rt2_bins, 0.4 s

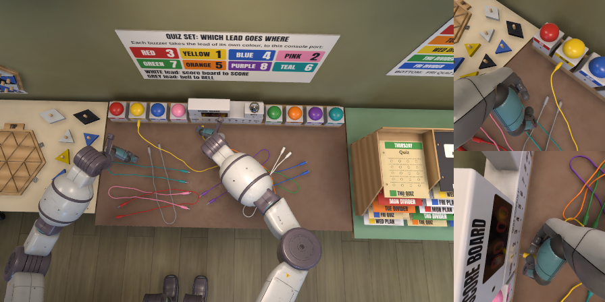R 904 -143 54, 50 67 -54, -3 -61 -79, 0, tips 25 43 133, 27 69 136, 9 55 79. L 769 140 82, 0 -63 -78, -39 -72 58, 9, tips 24 -37 133, 26 -79 136, 8 -54 93. Base. Camera 550 -255 1236, 22 0 -98, 2 -100 1

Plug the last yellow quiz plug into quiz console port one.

0 136 128 128 128 128 128 254 128 128 128 128 128 128 128 128 128 128 128 128 128 128 128 235 128 128 128 128 128 128 128 128 128 128 128 128
